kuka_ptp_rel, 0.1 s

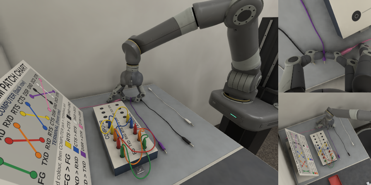R joints -22 36 -51 96 13 69 -36, 618 -152 827, 6 -4 -100, 93 -37 7, 3, tips 0 -16 158, 30 109 169, 0 10 160, -30 106 171. Torso joints 570. Base. Camera 766 480 1213, -26 -85 -46, -96 29 1

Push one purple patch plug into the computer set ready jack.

GRIP(0.0)
SET_index({index_x 0.0, index_y -0.9, index_z 0.7})
SET_middle({middle_x 0.0, middle_y -1.3, middle_z -0.3})
